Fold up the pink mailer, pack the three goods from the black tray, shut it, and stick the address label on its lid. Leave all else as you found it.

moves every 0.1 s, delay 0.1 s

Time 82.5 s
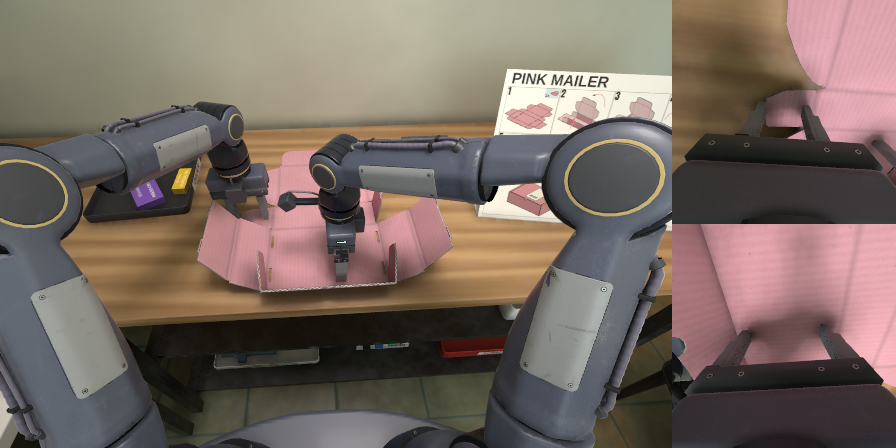C549 R501634347501600500491500600100e560546306 L453633372506600500599494509051e425552301

L507485500
L507487500
L506492500501500498500
L498500499501500494500
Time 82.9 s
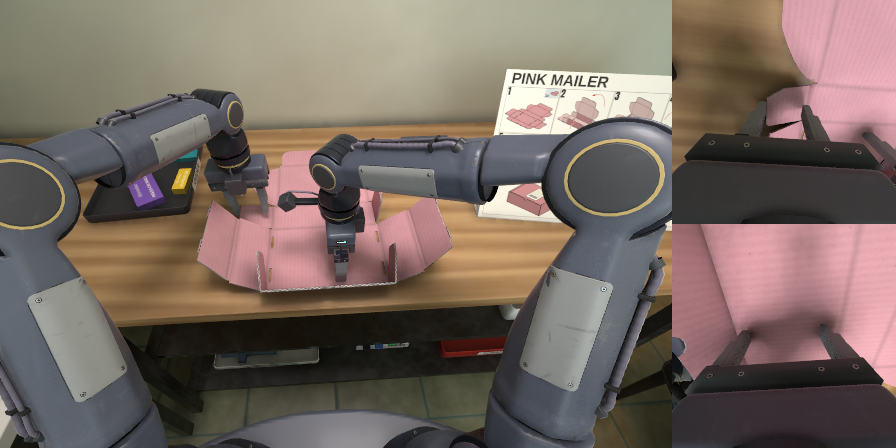C549 R501634347500600500491500600100e560546306 L454627372506600500599494509051e426550300

L491509499501500490500
L491514499501500488500
L495515499501500488500
L501509500501500491500
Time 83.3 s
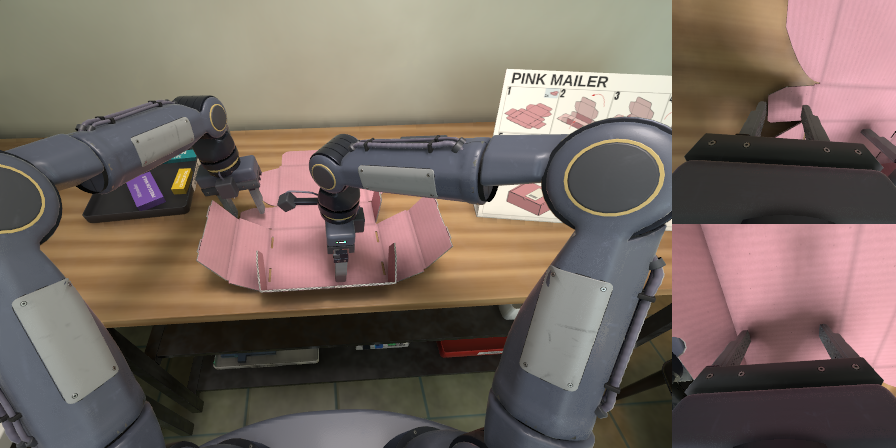C549 R501634347500600500491500600100e560546306 L452630372518598502598482509050e421551299

L504503500500500495500
L505498500500501494500
L505495500501501492500
L505489500501500489500
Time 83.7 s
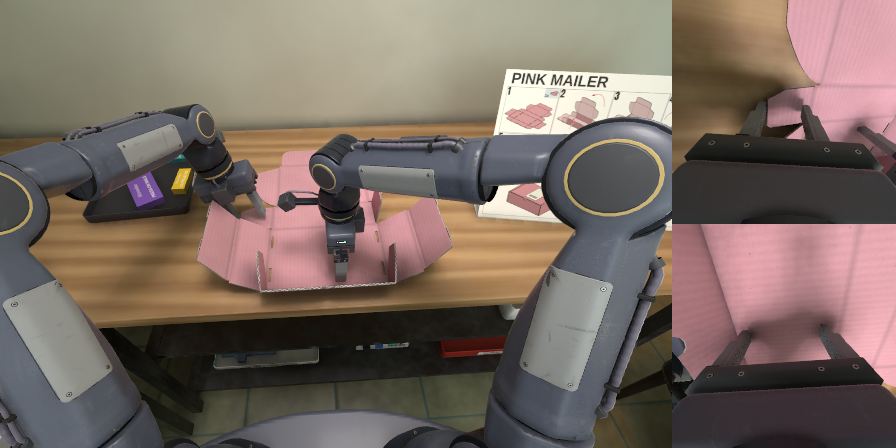C549 R501634347500600500491500600100e560546306 L452632372528596502596472508050e417553299

L507482500501500489500
L512479501501500490500
L516480501499500495500
L519490504493502509500
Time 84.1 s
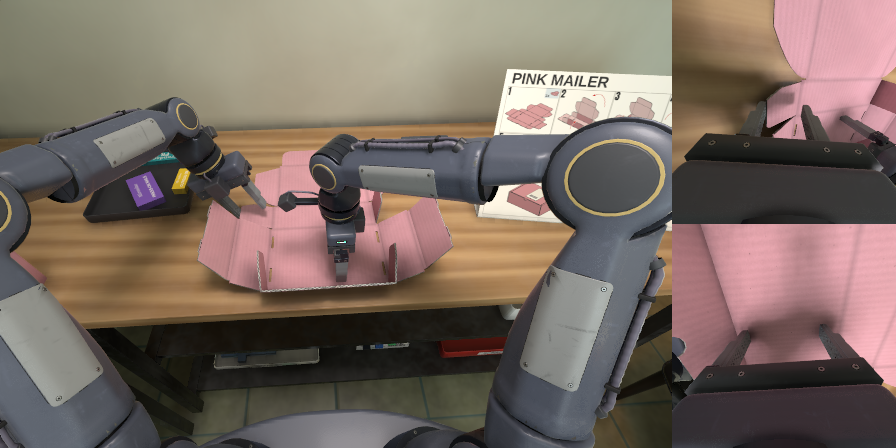C549 R501634347500600500491500600100e560546306 L455626372541591504591459508051e414553297

L521501507486504523500
L519506509482504530500
L511505508482503528500
L505502504488501518500
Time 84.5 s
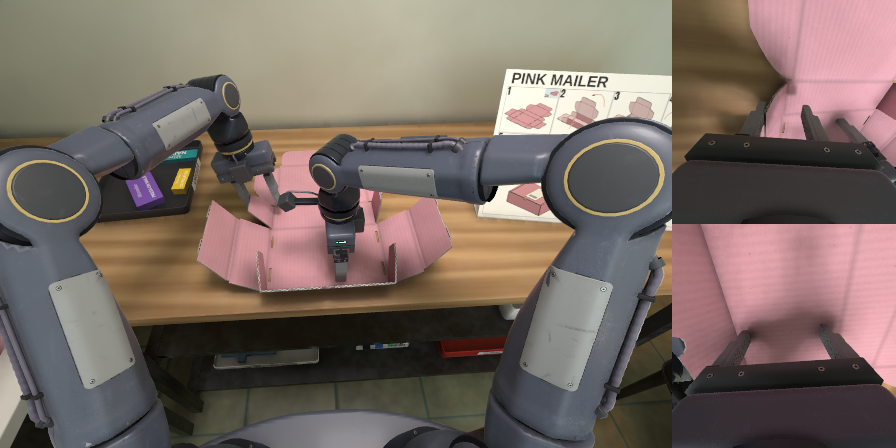C549 R501634347500600500491500600100e560546306 L462624375518597486598483509050e429557309

L502500501
L500499499500500502500
hold
hold
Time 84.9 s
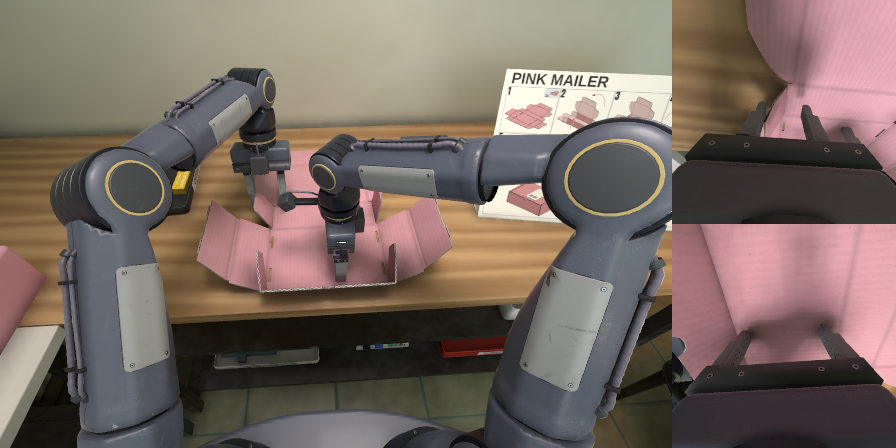C549 R501634347500600500491500600100e560546305 L463625376502597476600500509050e438562316

L500500500
L500500500500500500497
hold
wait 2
L500499499500500500497
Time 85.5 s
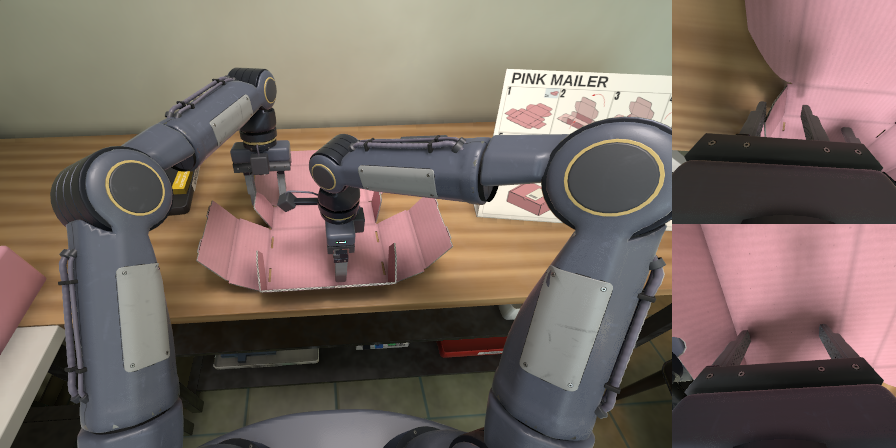C549 R501634347500600500491500600100e560546306 L463625376502597476600500508047e438562316

hold
L500500500500500500497
L500500500
L500500500500500500497
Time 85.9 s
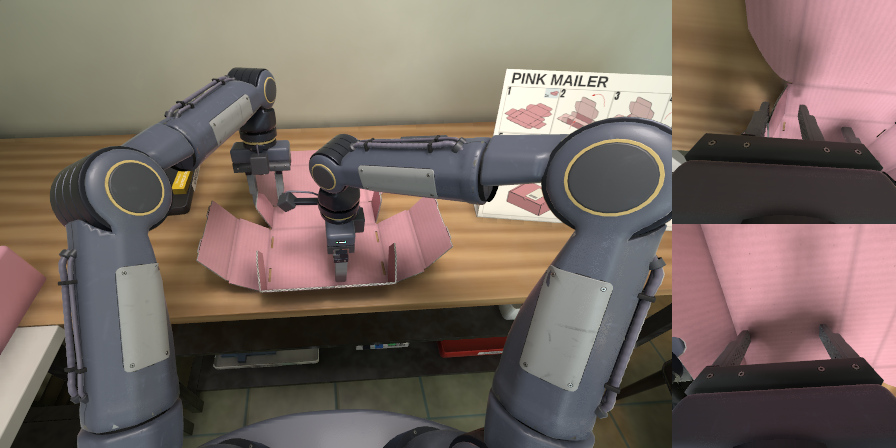C549 R501634347500600500491500600100e560546306 L463625376502597476600500508042e438562316

hold
L500500499500500500497
hold
L500499500500500500497
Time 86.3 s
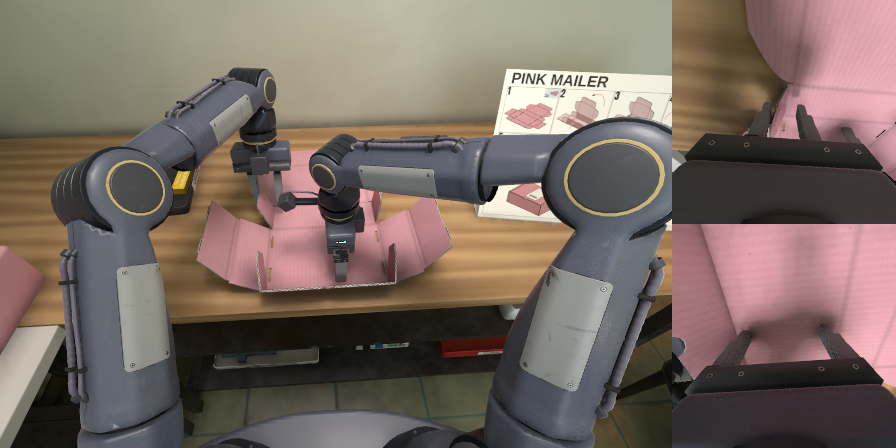C549 R501634347500600500491500600100e560546306 L463625376502597476600500508036e438562316

L501499500
L501500499500500500497
L500500499
L500500500500500500497
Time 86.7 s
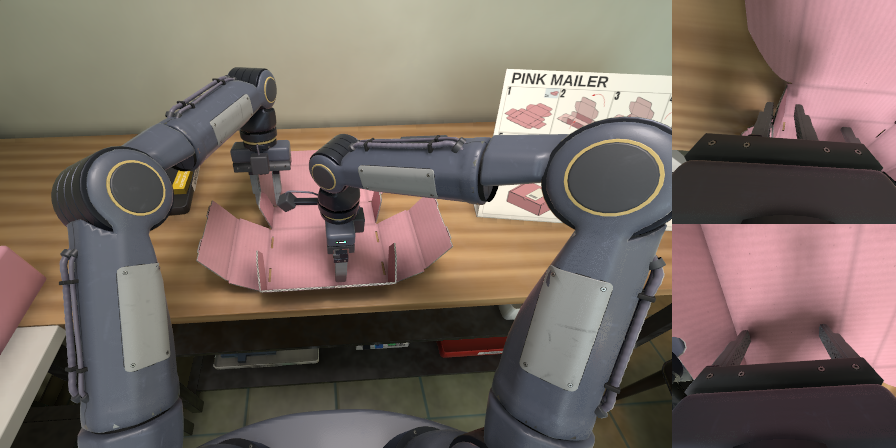C549 R501634347500600500491500600100e560546306 L463625376502597476600500508030e438562316

hold
L500500500500500500497
hold
L500499499500500500497
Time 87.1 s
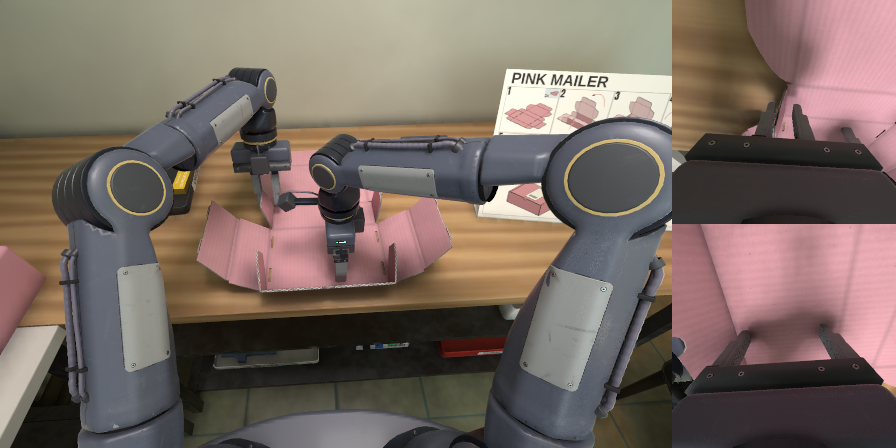C549 R501634347500600500491500600100e560546306 L463625376502597476600500508024e438563316

hold
L500499499500500500497
hold
L500500500500500500497
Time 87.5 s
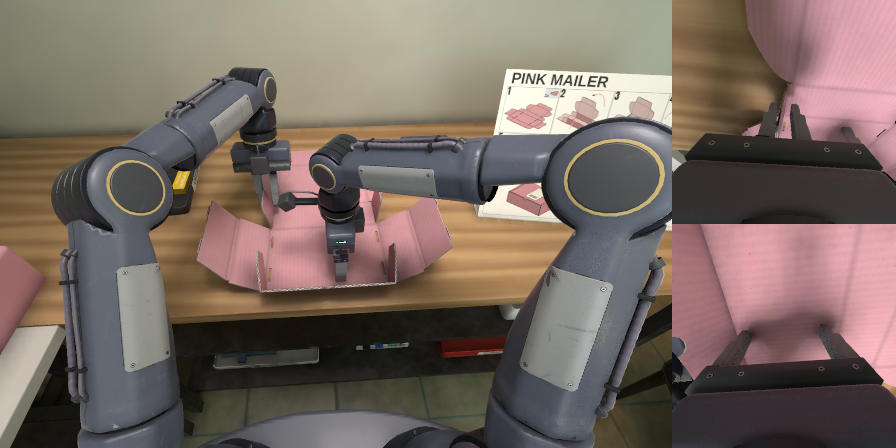C549 R501634347500600500491500600100e560546306 L463625376502597476600500508018e438562316

hold
L500500500500500500497
hold
L500500499500500500497
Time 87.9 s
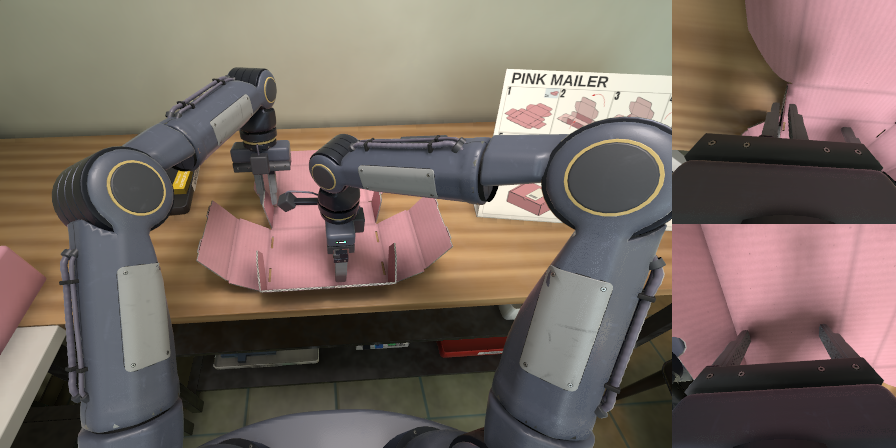C549 R501634347500600500491500600100e560546306 L463625376502597476600500508012e438563316

hold
L500500499500500500497
hold
L499499499501500500497
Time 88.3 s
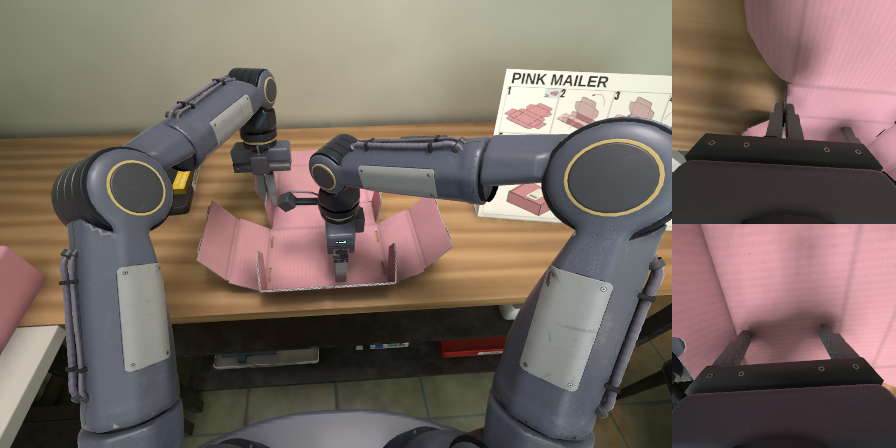C549 R501634347500600500491500600100e560546306 L463625376502597476600500508003e438562316

L499496496502500501500
L499493493504500501500
L500490487506500501506
L500488481506500501500
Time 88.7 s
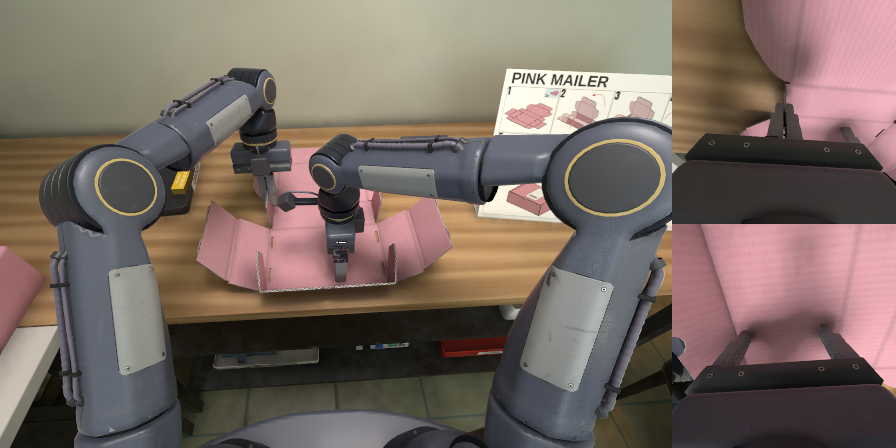C549 R501634347500600500491500600100e560546305 L463625375502598480600499508002e437559313

L501487476507500501500e487477473
L502489474507501501506
L503493473507501501506
L503498473507501501500
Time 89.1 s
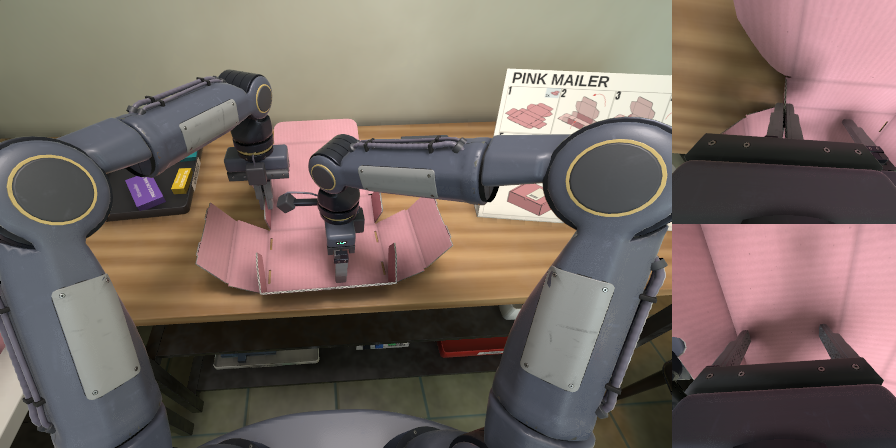C549 R501634346500600500489500599100e560546305 L464621368501600494600499509003e432549301

L503503473508501501500
L503507474508501501500
L503511476508501501500
L502514478508501501500
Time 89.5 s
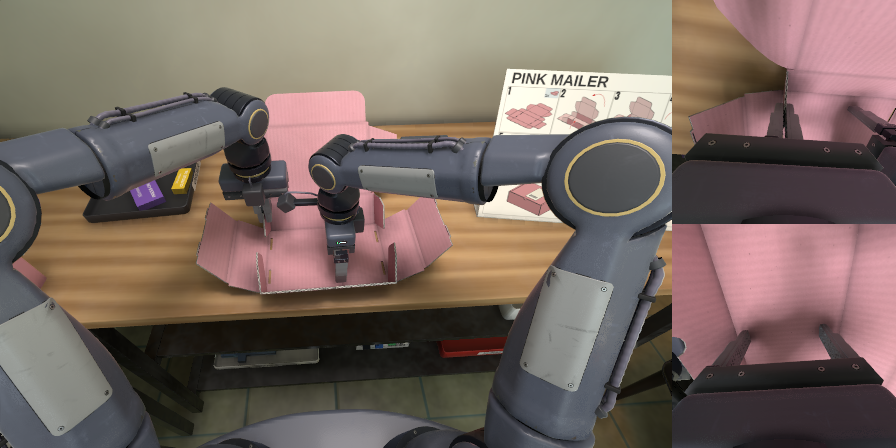C549 R501634347500600500489500599100e560546306 L464621359500600508600499509003e428542289

L502517481507501501500
L502518484506501501500
L501516489
L501513494
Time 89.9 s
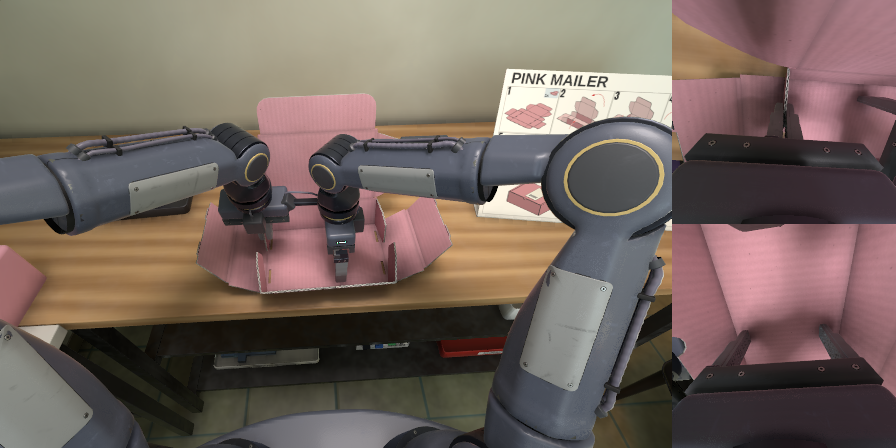C549 R501634347500600500489500599100e560546306 L465625352498598521600500509003e427538280

L501509498498500500500
hold
L500505500499500500500
hold
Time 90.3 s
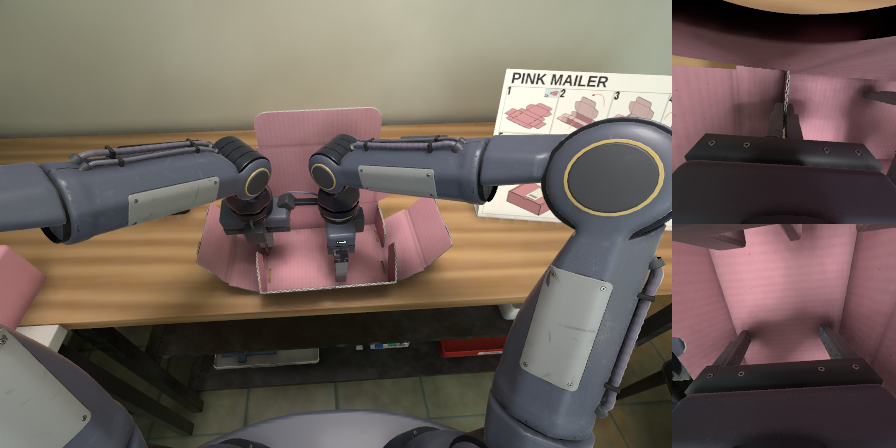C549 R501634347500600500489500599100e560546306 L465628351498598521600500509003e427538279

hold
R502496502
R504480502500502500490
R511461501502502500500
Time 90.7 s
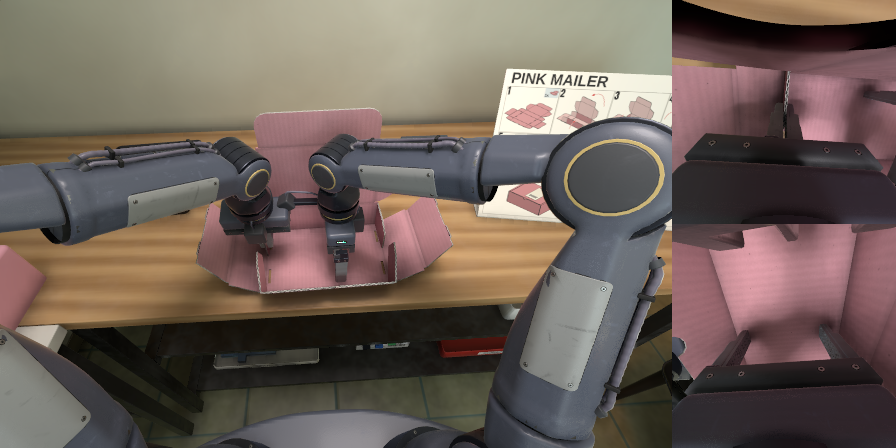C549 R501633347501600500490501599100e560546306 L465628350498598521600500508003e427538279

R522449497 L499503499
R531451492503501500500
R538461487502500501500
R544482483502500500500
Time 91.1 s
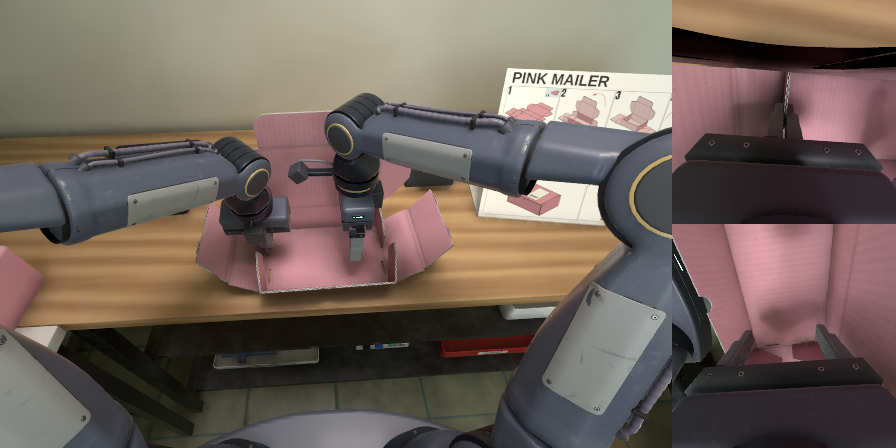C549 R509615346500600502491498600090e567541294 L465628350498598521600500508003e427538278

R545502483502500500500
R530513490
R511514500
R499510507
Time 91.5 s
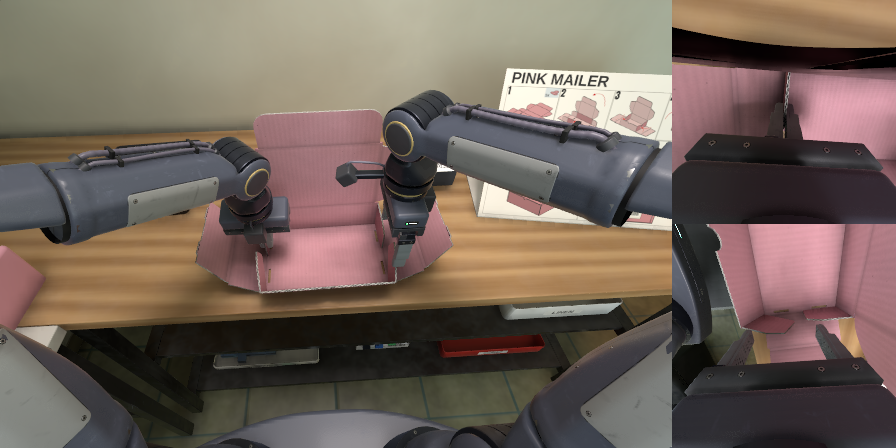C549 R525613341499600505491495599090e575537280 L465628350498598521600500508003e427538279

R496505509
R496502510
R496502510
R496503510
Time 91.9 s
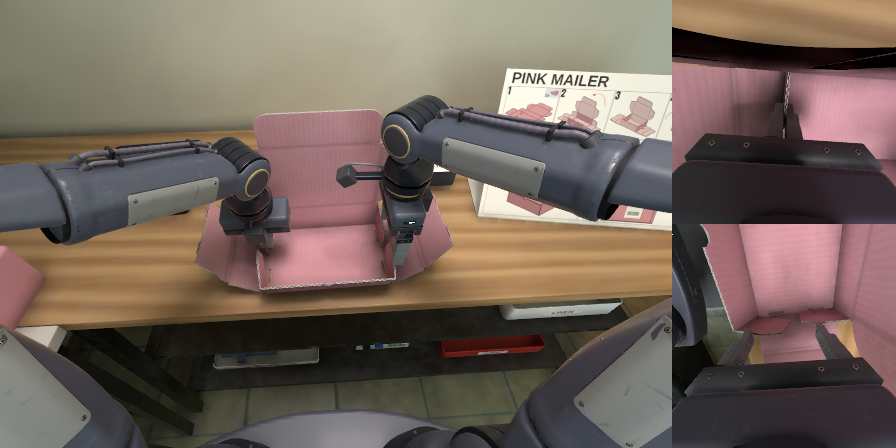C549 R525615344500600505491495600090e574538284 L465628350498598521600500508003e427538279

R496504510
R497505510
R499506509
R499508506500501500500
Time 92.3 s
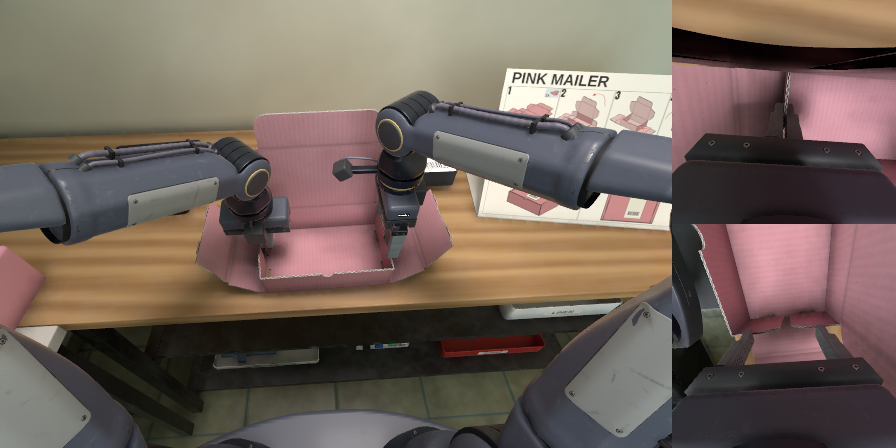C549 R523616348500600504491496600090e573539288 L465628350498598521600500508003e427538279

R500510502498501500500
R500511499497500500500
R500513498498500499500
R500512497499500499500
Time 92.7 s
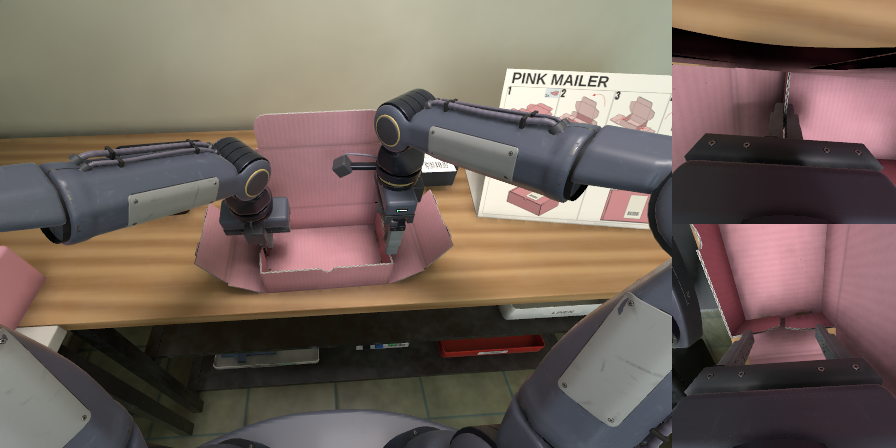C549 R523618350499600501492499600089e572541291 L465628350498598521600500508003e427538279

hold
hold
L500500500500500500500
hold
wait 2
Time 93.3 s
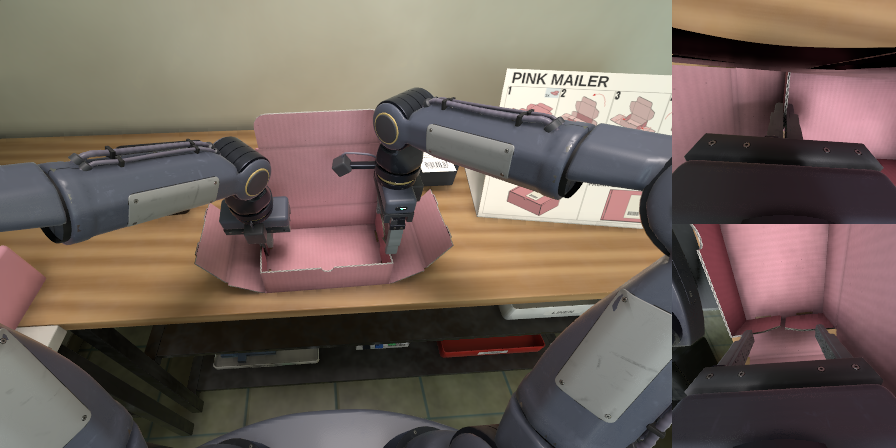C549 R523618351500600499491501600089e572541292 L465628350498598521600500508003e427538279

L500499499
hold
hold
hold
R500511497501500500491 L500499499500500500517
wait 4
L500500500
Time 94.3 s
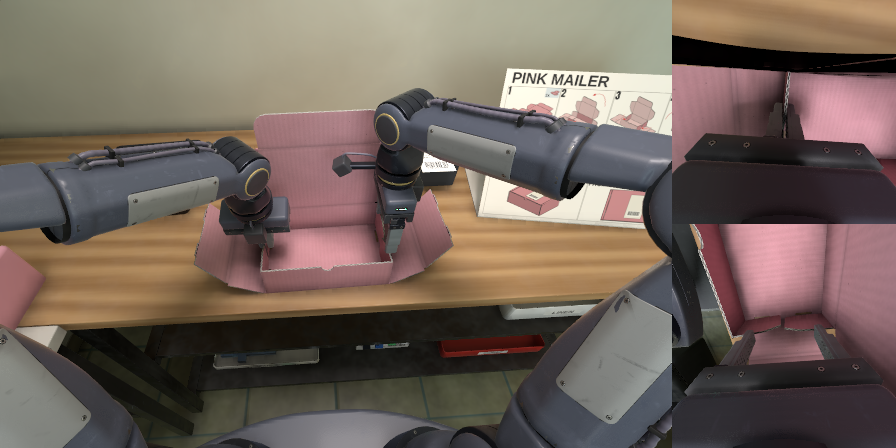C549 R523618350500600500491500600080e572541292 L465628350498598521600500508012e427538279

hold
L500489499
L500471499500499500480
L497454497
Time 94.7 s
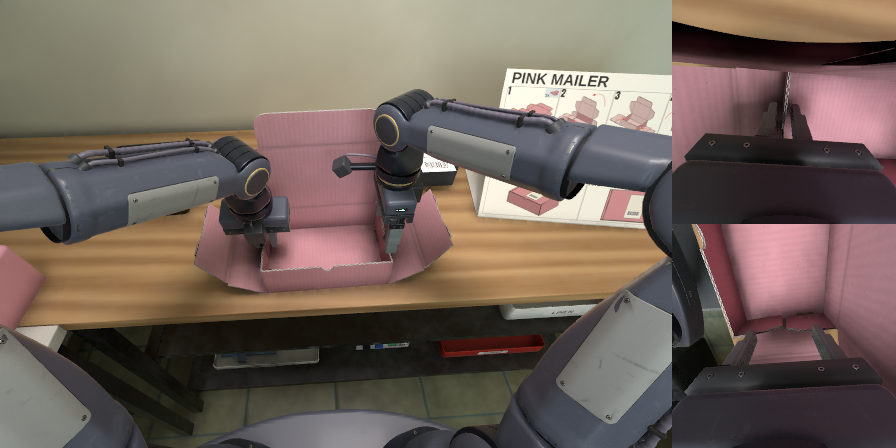C549 R523618350500600500491500600080e572541292 L465627350498598521600500508020e427538278

L493444494498500500500
L483445491496501500500
L470453489494500500500
L455470489493500500500
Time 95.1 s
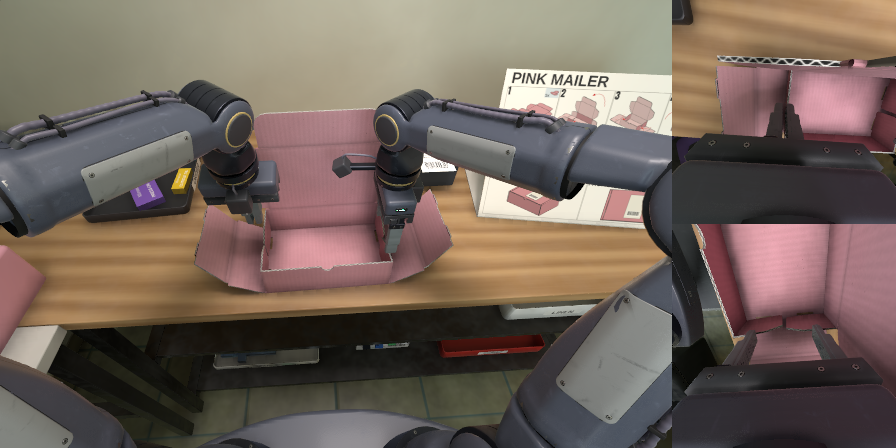C549 R523618350500600500491500600080e572541292 L462606348499598518600500508000e425536270

L445487489492500499500
L444506490492500499500
L449523492493500500500
L462540494493500500500
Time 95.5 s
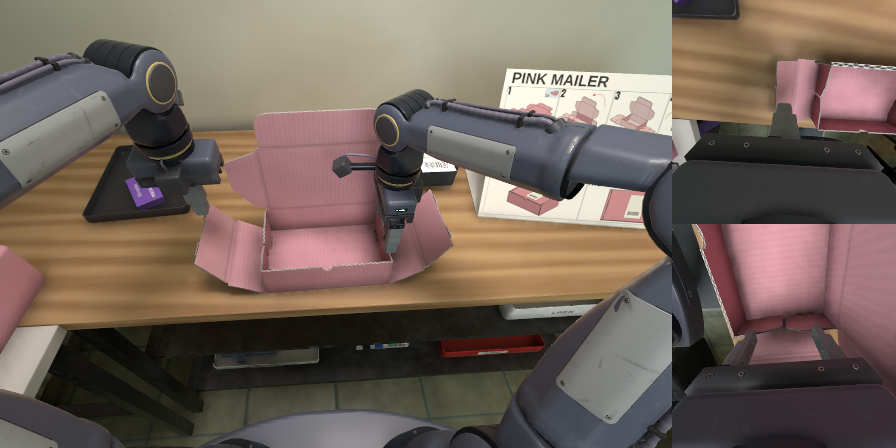C549 R523618350500600500491500600080e572541292 L441599344500600508600499508000e421536264

L478552497494500500500
L500540499497500494500
L520512501500500485520
L532488502502500478500
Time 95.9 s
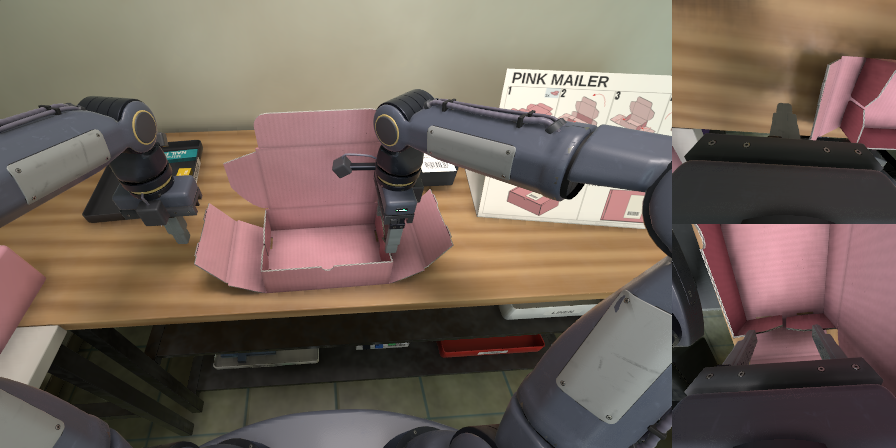C549 R523618350500600500491500600080e572541292 L431617342503600500600497508000e420537267

L534478502502500475540
L533483501502500473500
L534492501502500471536
L535502502502500472500
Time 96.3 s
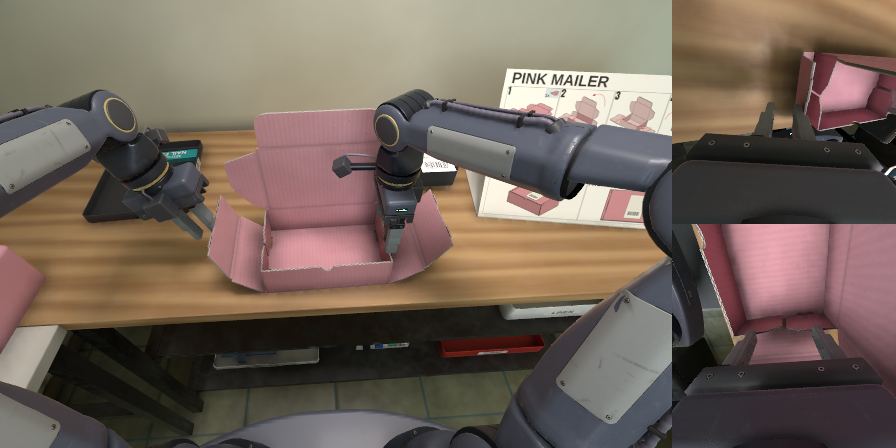C549 R523618350500600500491500600080e572541292 L445611343537593503593463508033e418537266

L538509502502500472500
L539514503502500477500
L540518502501499484500
L534517503502497499500
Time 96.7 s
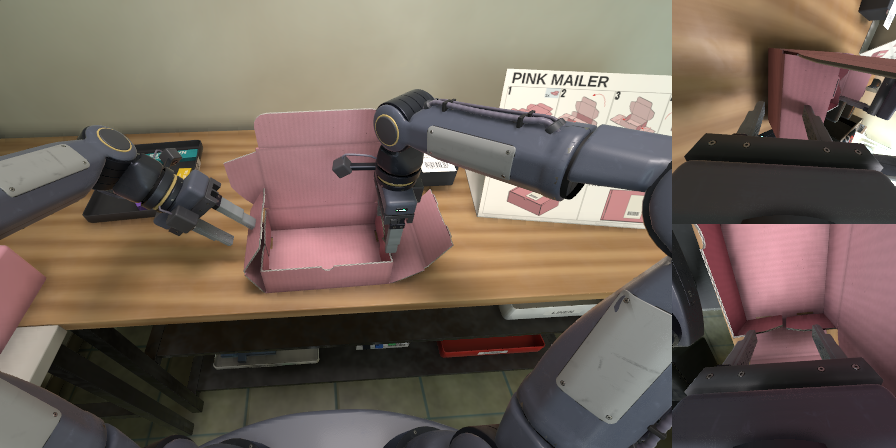C549 R523618350500600500491500600080e572541292 L459614345569572506572431506055e415540270

L523514503505494516500
L512512504509492527497
L505511506513490531493
L502512508515491530500
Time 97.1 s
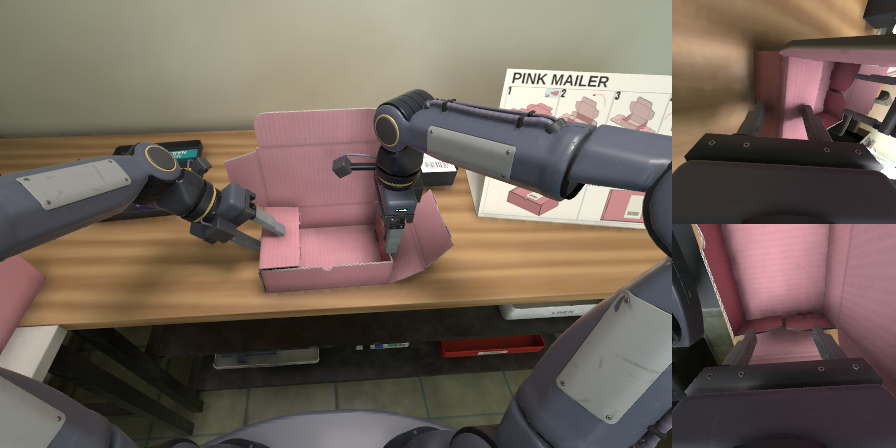C549 R523618350500600500491500600081e572541292 L469620346557581516581442507055e419538269

L500512508517492528500
L499513508518494526496
L498511509517496523500
L498511510515497520496
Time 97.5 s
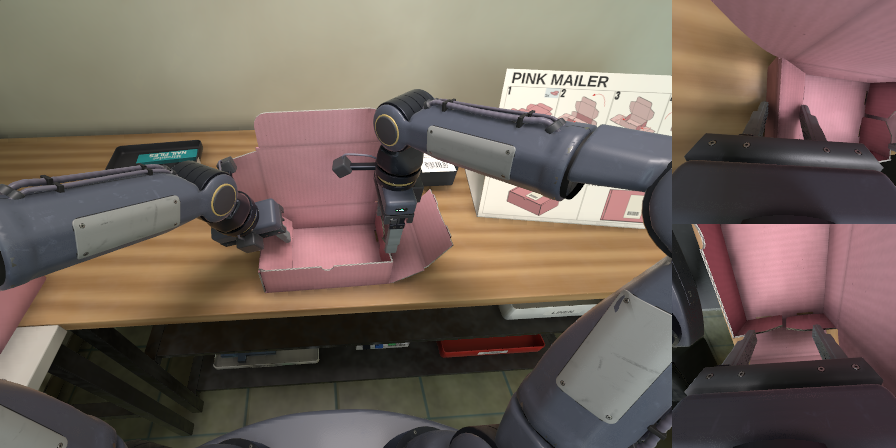C549 R523618350500600500491500600081e572541292 L470625350518590540597477508045e425535266

L497509511513498516500
L496506508510499511482
L492503504
L492500502502500501490
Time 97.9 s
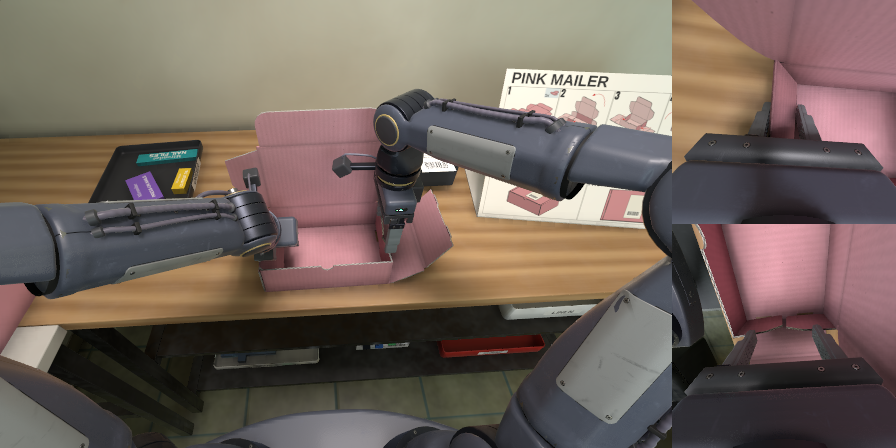C549 R523618350500600500492500600081e572541292 L468628353496583556600499508031e433534270

L491499501500500500490
L491498501500500500490
L492498501500499501490
L494498501500499501491
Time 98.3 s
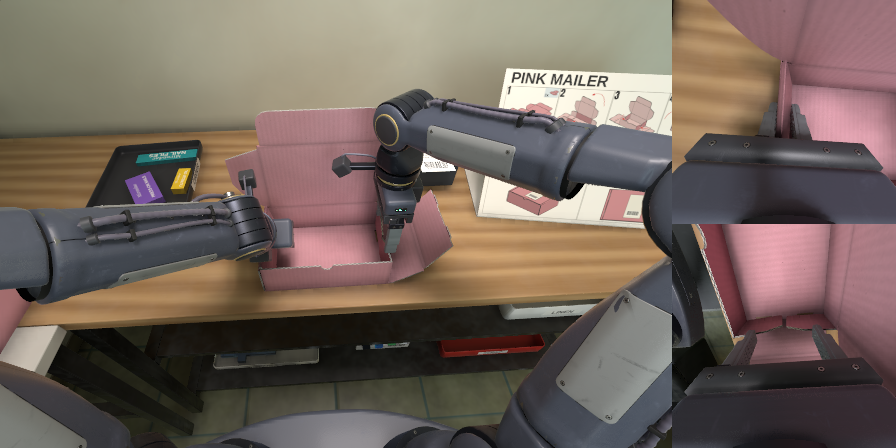C549 R523618350499600500492500600081e572541292 L467628353497582557600499507018e432534268

hold
hold
hold
L496499501500499501496
